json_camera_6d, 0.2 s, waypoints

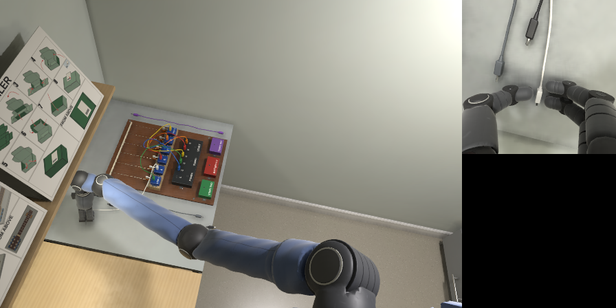R -625 246 1618, -19 55 81, 13 84 -53, 19, tips 0 -21 158, 15 20 160, -15 20 160. Base. Camera 1557, 12 -54 -83
{"arm": {"position": [-0.625, 0.246, 1.618], "rotation": [0.974, -0.003, 0.229, 0.128, 0.837, -0.533], "gripper": 0.019, "thumb": [0.000, -0.021, 0.158], "index": [0.015, 0.020, 0.160], "middle": [-0.015, 0.020, 0.160]}, "base": [0.000, 0.000, 0.000]}

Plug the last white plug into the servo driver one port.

{"arm": {"position": [-0.624, 0.246, 1.619], "rotation": [0.973, -0.002, 0.230, 0.127, 0.837, -0.533], "gripper": 0.019, "thumb": [0.000, -0.022, 0.158], "index": [0.015, 0.020, 0.160], "middle": [-0.015, 0.021, 0.160]}, "base": [0.000, 0.000, 0.000]}
